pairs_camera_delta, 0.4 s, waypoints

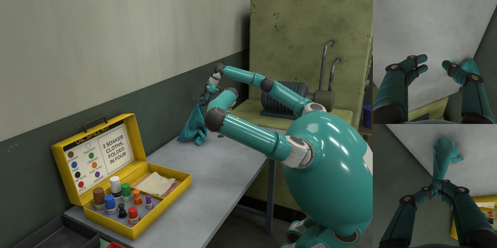R 97 -125 1803, -42 84 33, 42 51 -75, 0, tips 0 -4 146, 12 2 147, -12 3 147. L 159 42 1526, -22 77 60, -81 -49 34, 28, tips 0 23 145, 12 -23 146, -12 -22 146. Base. Camera 1643, -6 -93 -37

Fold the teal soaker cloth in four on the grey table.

R: position x=+10 y=-43 z=-41 rotation rx=+6.0 ry=-4.0 rz=-2.1 grip=+1 thumb thumb_x=+0 thumb_y=+32 thumb_z=-23 index index_x=+0 index_y=-24 index_z=-15 middle middle_x=+0 middle_y=-26 middle_z=-15 | L: position x=+0 y=+0 z=+0 grip=-1 thumb thumb_x=+0 thumb_y=+0 thumb_z=+0 index index_x=+0 index_y=+0 index_z=+0 middle middle_x=+0 middle_y=+0 middle_z=+0 | base forward=+0 left=+0 turn_left=+0.0
